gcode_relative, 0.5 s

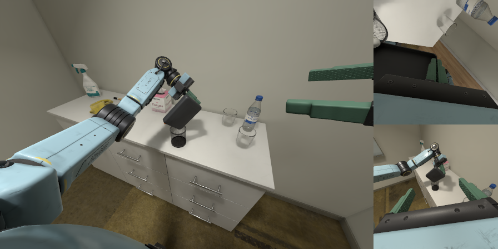R 368 -82 412, 44 84 -31, 90 -40 18, 110. L 567 174 233, -10 -81 -58, 43 -56 70, 2. Camera 101 32 495, 73 30 -62, 38 -93 0

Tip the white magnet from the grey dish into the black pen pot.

T2 G91 G1 X7.2 Y6.9 Z-0.8 A-3.3 B3.4 C-0.1 S0.0
